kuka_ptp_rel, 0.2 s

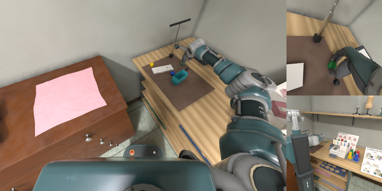R joints 73 41 -78 60 52 -56 48, 733 -320 28, 0 0 -100, 94 -34 0, 24, tips 15 24 125, 24 63 125, 6 64 125, -10 40 61, -21 40 55. Torso joints 638. Base. Head 0 59. Camera 122 -4 544, 51 0 -86, 0 -100 0

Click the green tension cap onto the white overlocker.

PTP_REL {A1 -0.02, A2 0.10, A3 -0.01, A4 0.10, A5 0.02, A6 0.02, A7 0.01}
GRIP(9.5)
SET_ring({ring_x 0.0, ring_y 0.9, ring_z -1.7})
SET_little({little_x -0.3, little_y 1.0, little_z -1.2})
